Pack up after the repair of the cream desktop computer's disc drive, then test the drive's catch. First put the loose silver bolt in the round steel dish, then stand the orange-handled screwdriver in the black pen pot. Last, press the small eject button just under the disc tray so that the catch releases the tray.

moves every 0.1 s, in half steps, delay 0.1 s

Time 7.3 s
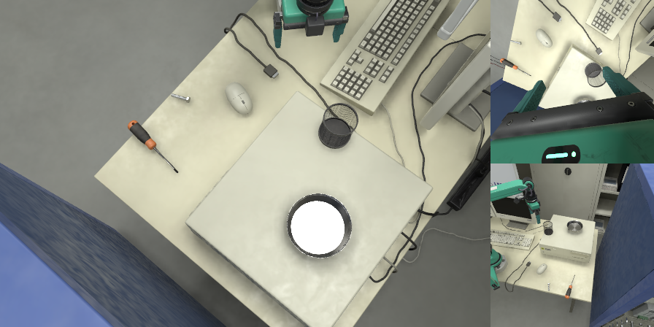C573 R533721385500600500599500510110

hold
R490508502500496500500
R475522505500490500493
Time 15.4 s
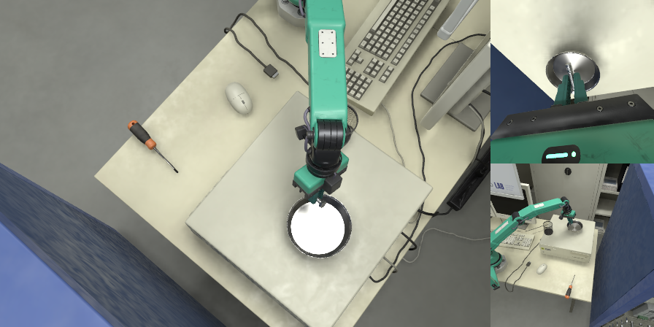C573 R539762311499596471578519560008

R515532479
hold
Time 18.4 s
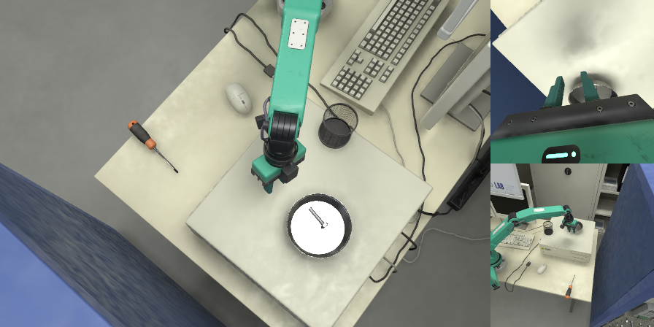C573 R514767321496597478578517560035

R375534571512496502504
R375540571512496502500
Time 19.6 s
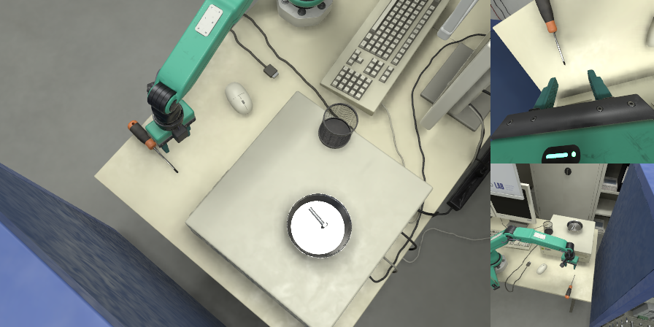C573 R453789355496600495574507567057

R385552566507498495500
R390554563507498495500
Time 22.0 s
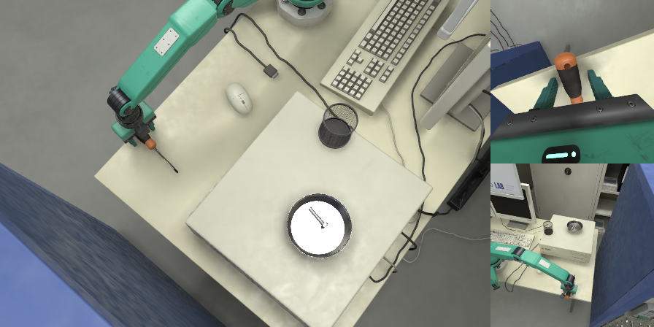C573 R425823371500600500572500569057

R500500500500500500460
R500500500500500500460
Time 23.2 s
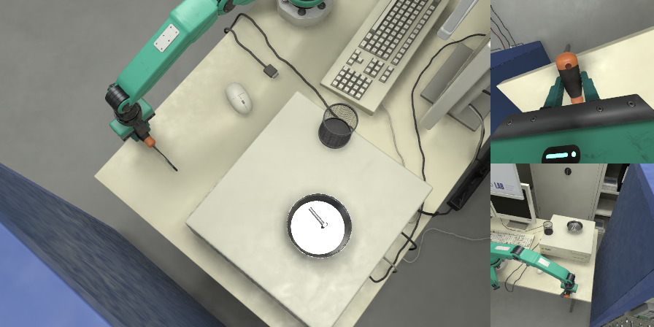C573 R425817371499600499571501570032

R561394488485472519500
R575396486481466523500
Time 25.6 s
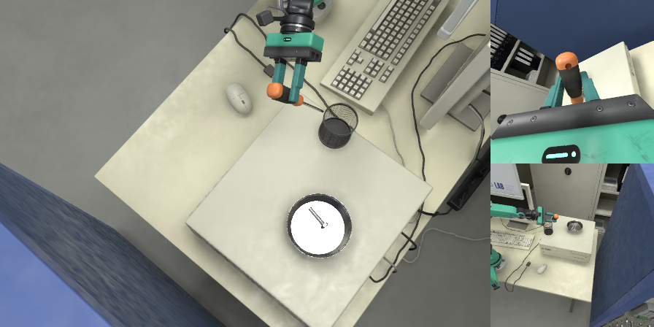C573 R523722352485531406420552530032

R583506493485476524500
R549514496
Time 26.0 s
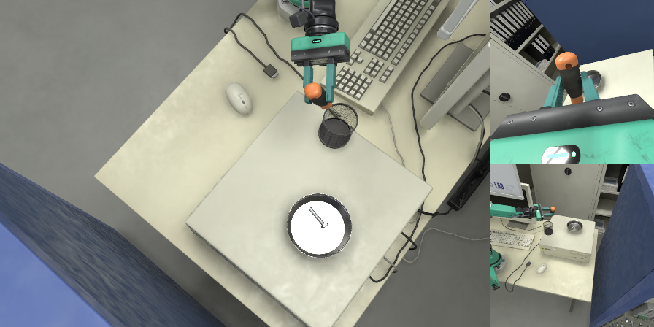C573 R539722350496520402409540512032

hold
hold
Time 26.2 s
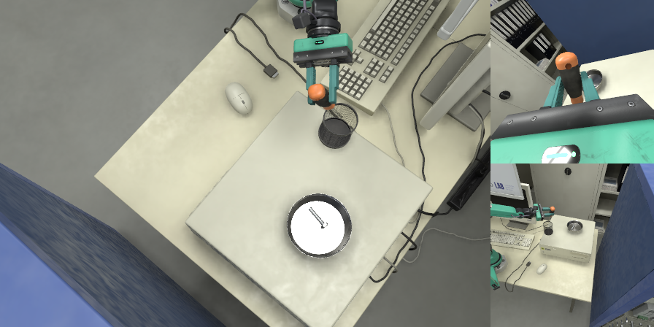C573 R540722350496519402409540511032

hold
R504520501
R510540503500498500500
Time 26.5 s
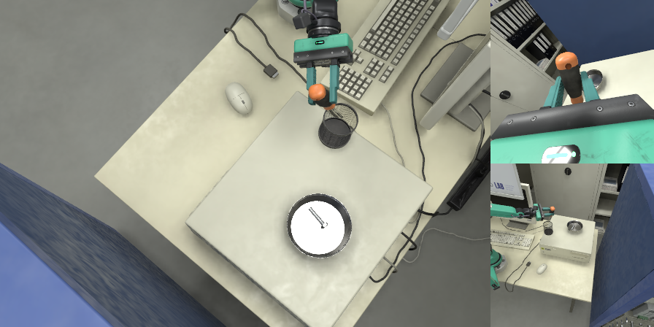C573 R540722350497519402409540511032

R516568505500496500500
R521582506500496500500
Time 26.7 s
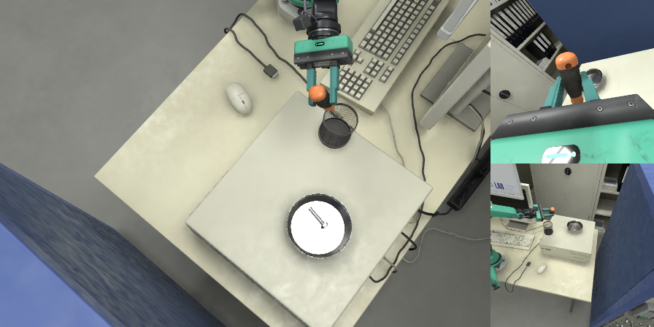C573 R540725350497519402409540511032

R523592506500496500500
R522588508500496500500
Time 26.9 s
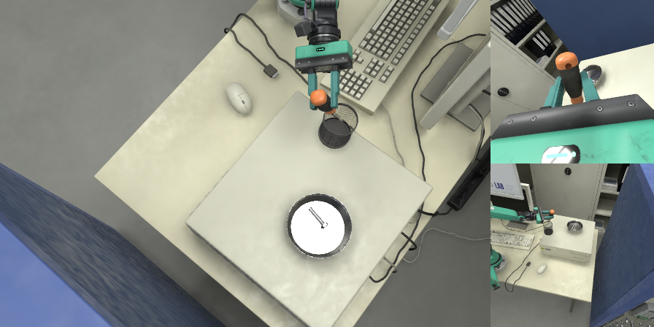C573 R542731351498519402409540509032

R519576505500496500500
R515560504
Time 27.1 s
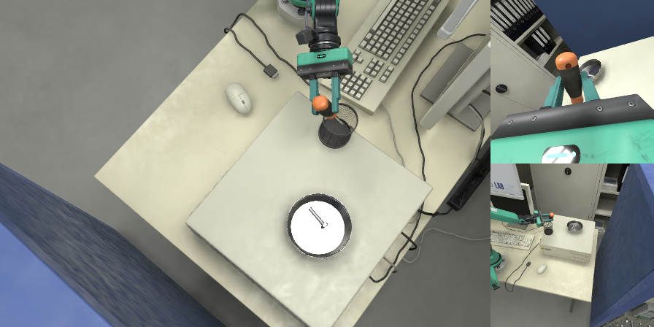C573 R544739351500519402409540508032

R513546503500498500500
R510538503500498500500
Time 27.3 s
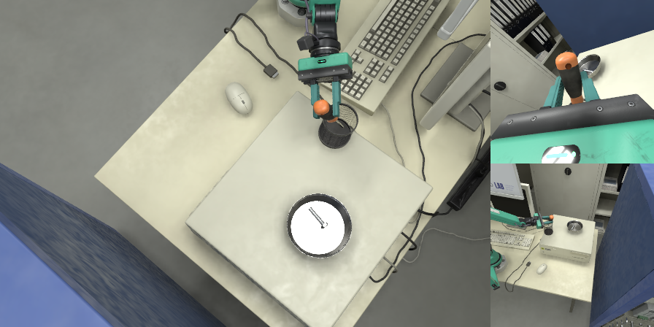C573 R545745352501519402409540507032

R507526503
R504514501500500500540
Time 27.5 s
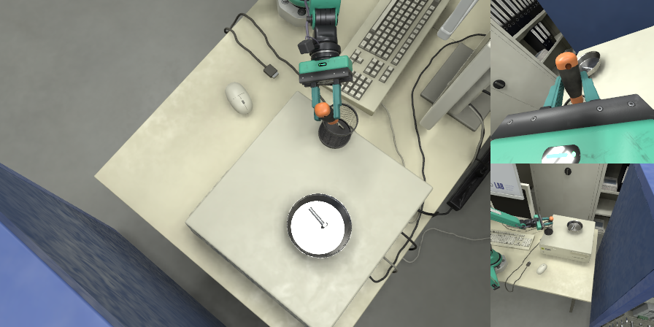C573 R546748352501519402408540506032

R501504498500500500540
R500500500500500500540
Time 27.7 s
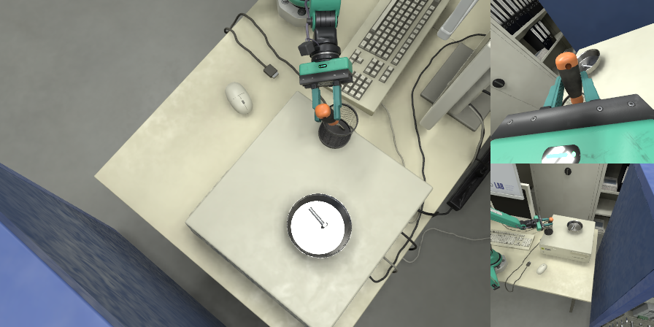C573 R546750352502519402408540506036

R500500500500500500524
hold
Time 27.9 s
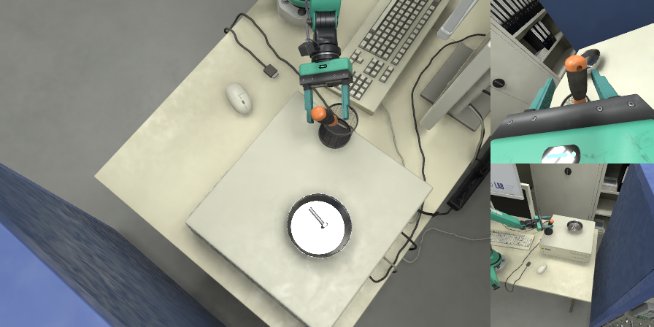C573 R546750352502519402408540506068

hold
hold
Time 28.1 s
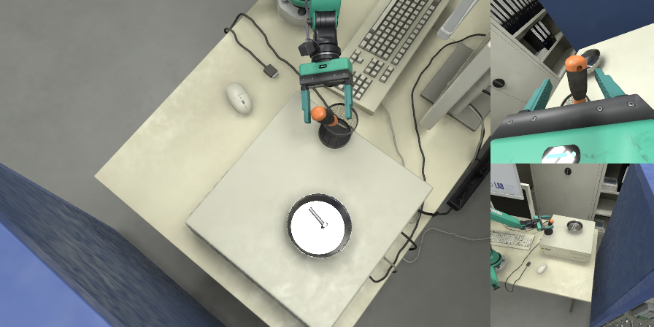C573 R546750352502519402408540506082

hold
R488480506500502500500
R474460513501506498500
R453436516497512495500
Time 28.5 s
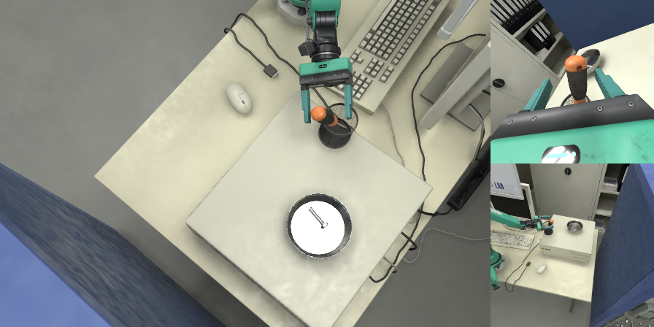C573 R546749352501519402408540506082

R436428515493516487504
R416446499482524468500
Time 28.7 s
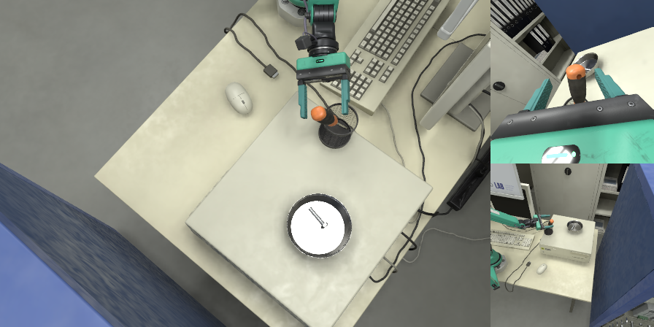C573 R543744353499518402409541509082

R400474481473528450509
R386508469467530439500
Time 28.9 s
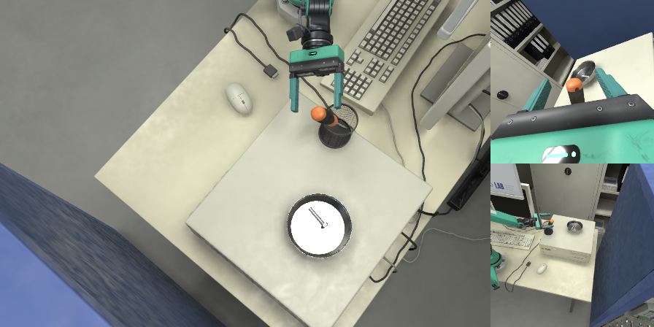C573 R537739354494515401413547512086

R377530467463530434505
R371548472463528434500
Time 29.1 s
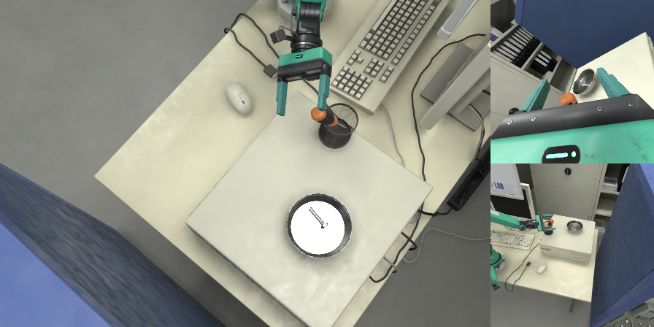C573 R528738351487508401423563515091

R368558478465526435505
R369566481467524439500
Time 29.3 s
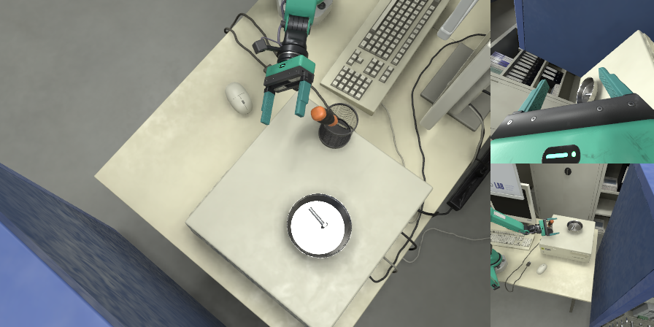C573 R520741349482502402435574514096

R369572484470520442509
R372576483471518443500
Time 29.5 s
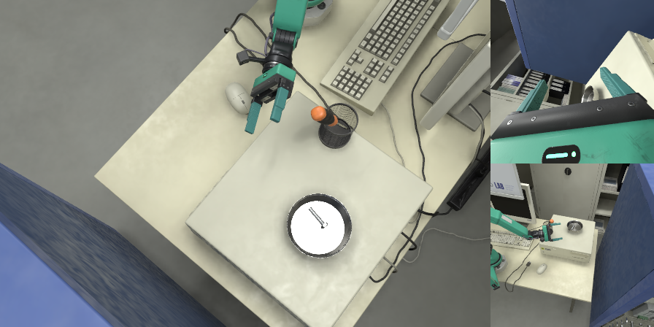C573 R509746347475497403451586510101

R375580486471518443500
R377582483473516445500
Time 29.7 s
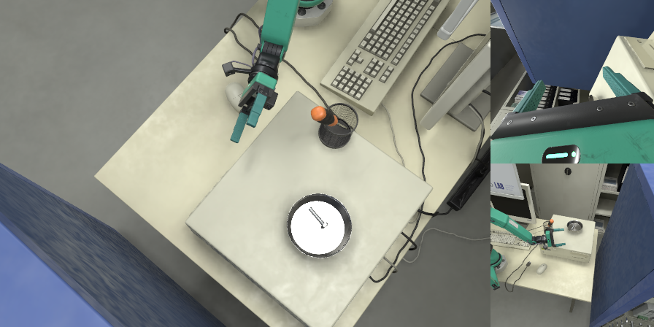C573 R496753345467492406471596503110

R381586478473514445500
R387588470473510442500
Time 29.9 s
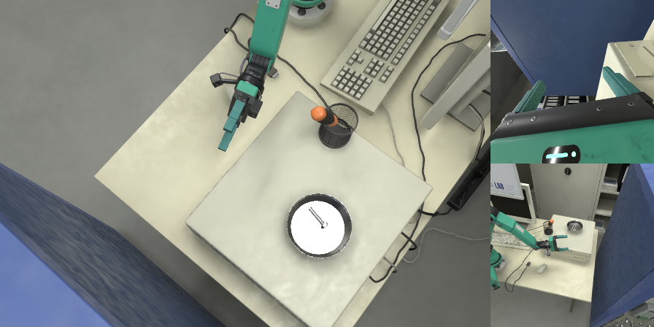C573 R486760343461491408487599496110

R394590463471508440500
R401592451468504438500
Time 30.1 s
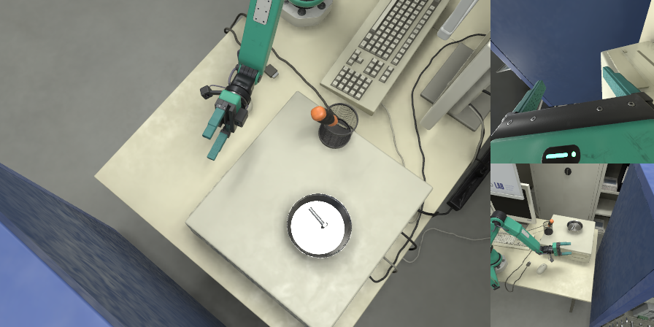C573 R476767341457491410503599488110

R410592440468502438500
R421588433468500438500
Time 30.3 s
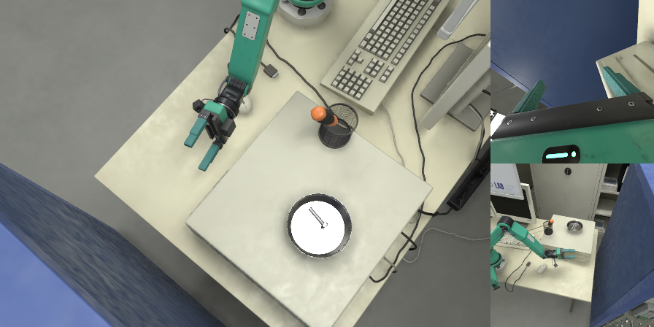C573 R468775337453491412520596479110

R433582430468498441500
R448566440473498450500
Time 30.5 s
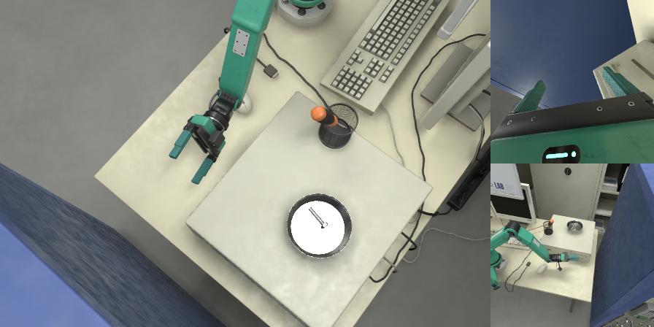C573 R461783331452491413537588470110

R464550453481498464500
R480528471489498478500
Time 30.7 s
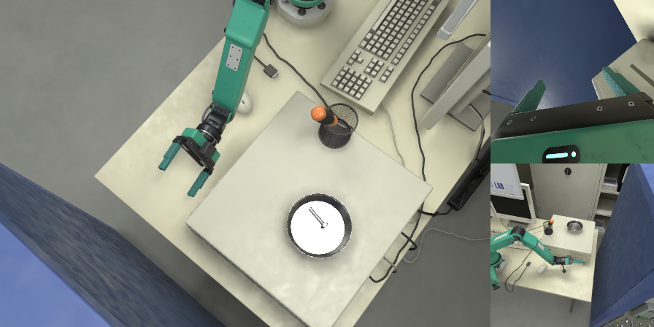C573 R456789325451491413551578463110

hold
R498504496498500496500
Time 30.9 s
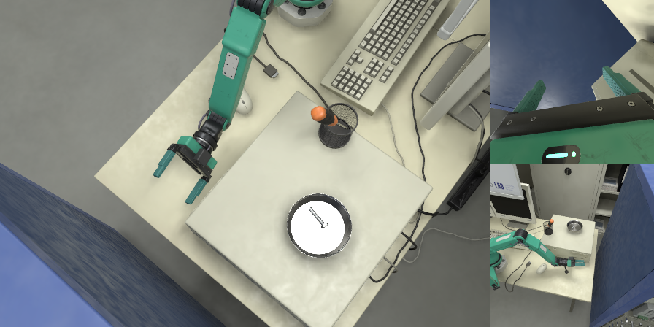C573 R453792322451491414557572460110

hold
hold
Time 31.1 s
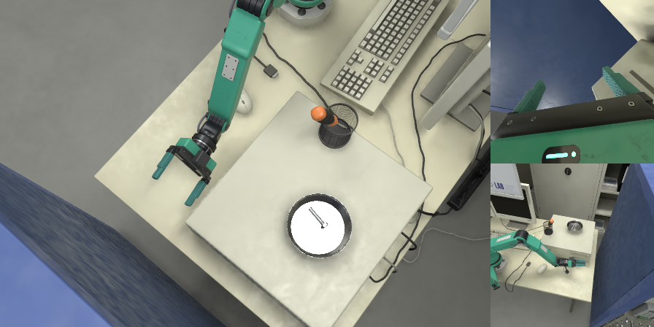C573 R453793322451491414558571460110

hold
R507498482500498500500
R512498469500496500500
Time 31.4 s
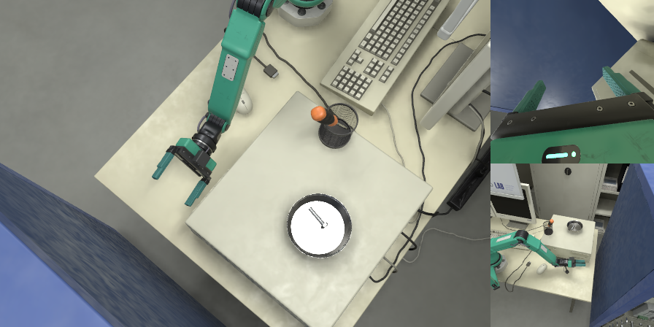C573 R453793322451491414558570459110

R518498465
R519498474500496500500
